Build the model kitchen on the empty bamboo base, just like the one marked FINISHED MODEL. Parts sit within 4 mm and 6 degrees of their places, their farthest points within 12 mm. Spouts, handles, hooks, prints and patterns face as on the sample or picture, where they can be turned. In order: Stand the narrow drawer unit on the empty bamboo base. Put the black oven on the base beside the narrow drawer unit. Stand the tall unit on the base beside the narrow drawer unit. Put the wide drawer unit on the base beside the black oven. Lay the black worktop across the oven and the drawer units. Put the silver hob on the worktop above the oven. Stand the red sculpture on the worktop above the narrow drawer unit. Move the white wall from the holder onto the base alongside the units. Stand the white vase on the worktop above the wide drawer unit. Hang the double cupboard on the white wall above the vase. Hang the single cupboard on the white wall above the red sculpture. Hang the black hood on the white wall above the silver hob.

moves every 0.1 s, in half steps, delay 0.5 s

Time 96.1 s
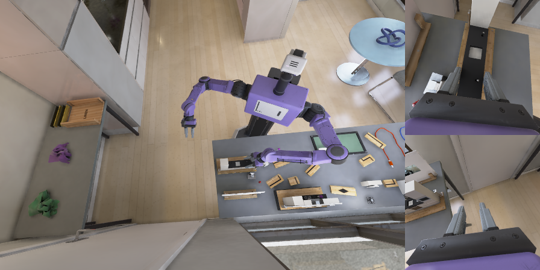C566 R449771360493574434401501510033e479763470 L549811320440580496494500600053e656730310

hold
L508486501
L516462502
L528436500
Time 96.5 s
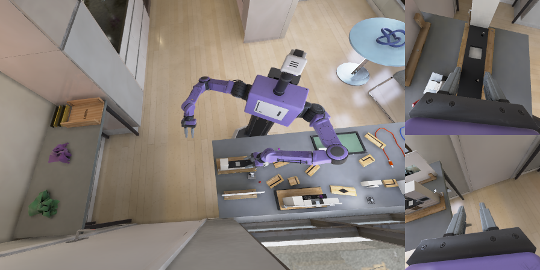C566 R449771360493574434401501510033e479763470 L549811320440580497494500600055e656730310

L543416496
L567420483500496500500
L594442464500492500497
L616468447500486500500
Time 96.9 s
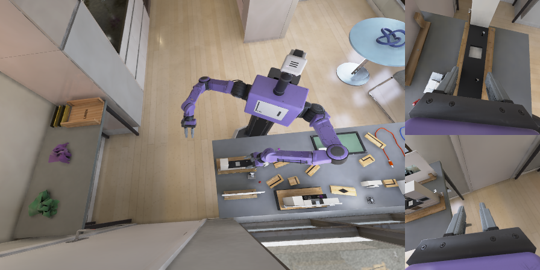C566 R449771360493574434401501510033e479763470 L549810320441580497494500600063e656730310

L628486436500482500500
L634496433502480500500
L634500433500478500496
L636502434500474500500
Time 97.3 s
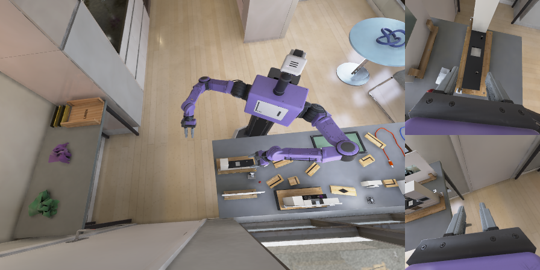C566 R449771360494574434401501510033e479763470 L557798318441580496493500600063e665724313

L636502436500472500500
L638502436500470500500
L640502436500468500497
L639502438500466500500
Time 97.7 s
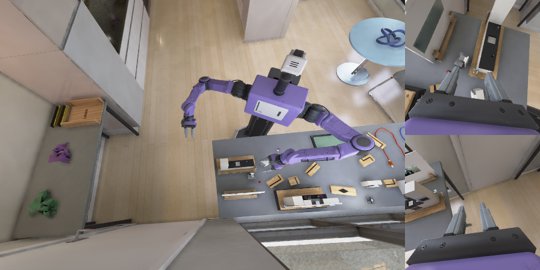C566 R449771360494574434401501510033e479763470 L577795308441580490484500599056e686726320

L641502440500462500500
L643504441500460500500e540586608
L645502441500456498496
L647504443500454498500
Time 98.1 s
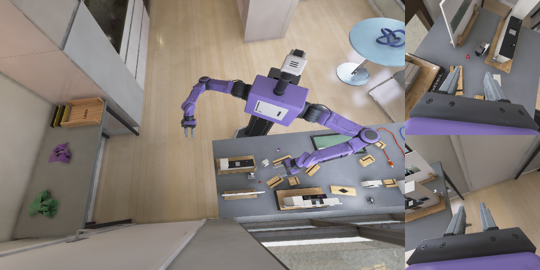C566 R449771360494574434401501510033e479763470 L598795298442579481469500595053e706737335

L649502443500452498500
L651504446500450500500
L650502448500448500497
L648502451500448498500
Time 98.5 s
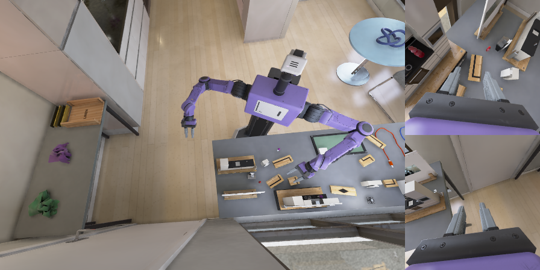C566 R449771360494574434401501510033e479763470 L620795289446579470451499587049e717753353

L643502455500446498500
L639502458500446498500
L634502462498446500497
L632502465498446500500
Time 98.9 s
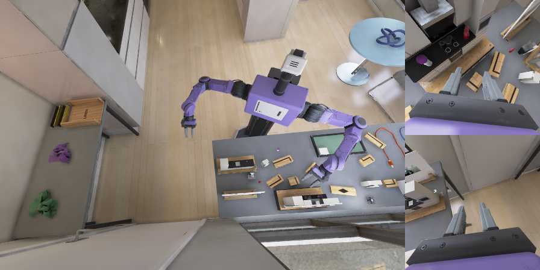C566 R449771360494574434401501510033e479762470 L643795280455579457430499572046e719762367

L628500467498446498500
L625500470500446498500
L621500472500448498497
L616500475500448500500
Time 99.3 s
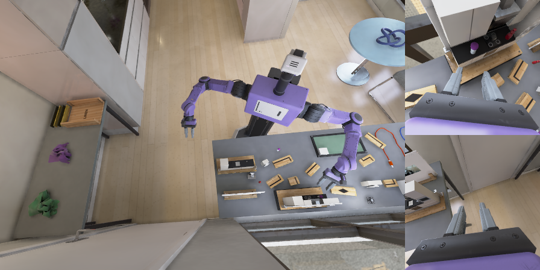C566 R449771360493574434401501510033e479762470 L665795273469579447413499549043e719765376

L614500477498448500500
L612498479498448500500
L610500480498448498500
L605500482498448498500
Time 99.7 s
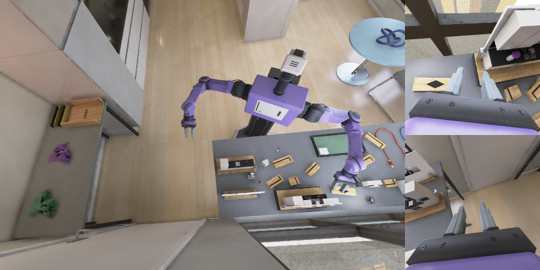C566 R449771360493574434401501510033e479762470 L685795268486578440403499522040e719767379

L603502486500448498496
L603506488500448498500
L600512489500448498500
L598522491498448500500
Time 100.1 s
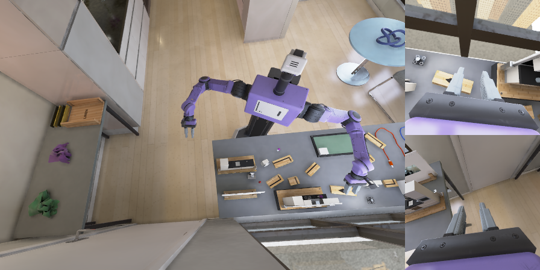C566 R449771360493574434401501510033e479762470 L703795264503578438400499494040e719767380

L596532491498448500500
L594546492498448500500
L594560494500448498497
L587568496500450498500
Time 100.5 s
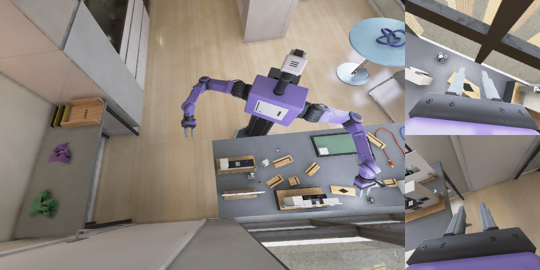C566 R449771360493574434401501510033e479762470 L720796262521578441406500466036e719766377

L581570495500454498500
L565562495498464498500
L545548492
L527532494
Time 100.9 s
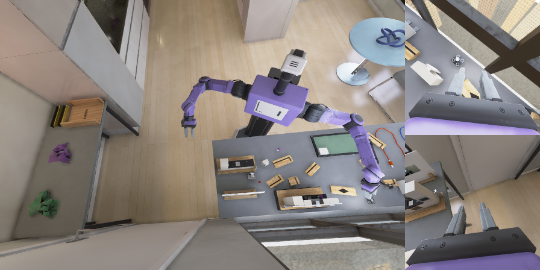C566 R449771360493574434401501510033e479762470 L735801260537578449419499441035e719764373

L515518494500496500500
hold
hold
hold
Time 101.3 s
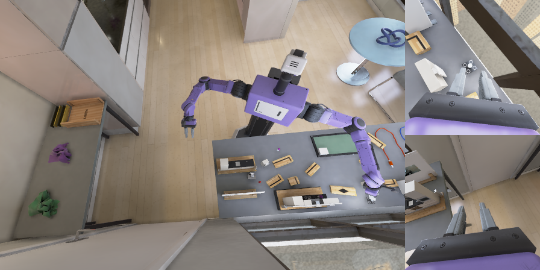C566 R449771360493574434401501510033e479762470 L748812259548578459436500423033e719763366

hold
L509518491
L519538480498502498500
L528556473
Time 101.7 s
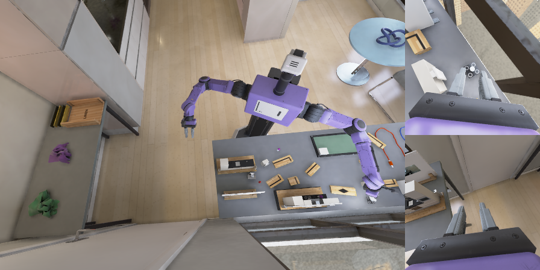C566 R449771360493574434401501510033e479762470 L751815259550577461438500421033e718763363

L532564470
L529556476
L522542483
L515526490
L509516495
